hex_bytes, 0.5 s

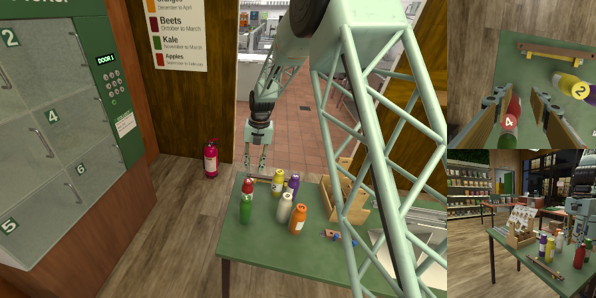R 149 630 744, 0 100 0, 98 0 -19, 41. Base. Camera 814, 0 57 82, 100 0 0

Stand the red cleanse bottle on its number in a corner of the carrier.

4D87277598058058EDAC6800800800
